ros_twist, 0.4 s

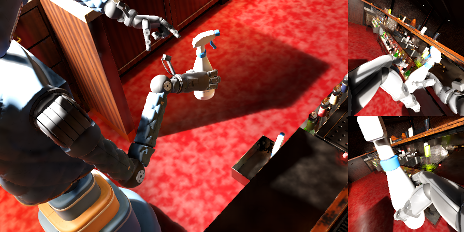R 591 -208 611, 69 41 -59, 52 -86 1, 72, tips 17 -1 124, 27 87 125, 6 89 124, -16 87 121. L 555 -48 706, -28 -83 -49, -96 29 6, 71, tips 17 13 122, 29 -105 124, 6 -44 75, -13 -40 66. Camera -123 -912 1626, 38 50 -78, 69 -71 -11

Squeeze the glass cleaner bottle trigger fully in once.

right_twist: {linear: {x: -0.062, y: 0.123, z: -0.035}, angular: {x: 0.00, y: 0.00, z: 0.53}}
right_gripper: {position: 0.058}
right_thumb: {thumb_x: 0.000, thumb_y: 0.000, thumb_z: 0.000}
right_index: {index_x: 0.000, index_y: 0.000, index_z: 0.000}
right_middle: {middle_x: 0.000, middle_y: 0.000, middle_z: 0.000}
right_ring: {ring_x: 0.000, ring_y: 0.000, ring_z: 0.000}
left_twist: {linear: {x: 0.068, y: -0.160, z: 0.052}, angular: {x: 0.18, y: -0.18, z: 0.05}}
left_gripper: {position: 0.071}
left_thumb: {thumb_x: 0.000, thumb_y: 0.000, thumb_z: 0.000}
left_index: {index_x: 0.000, index_y: 0.000, index_z: 0.000}
left_middle: {middle_x: 0.000, middle_y: 0.000, middle_z: 0.000}
left_ring: {ring_x: 0.000, ring_y: 0.000, ring_z: 0.000}
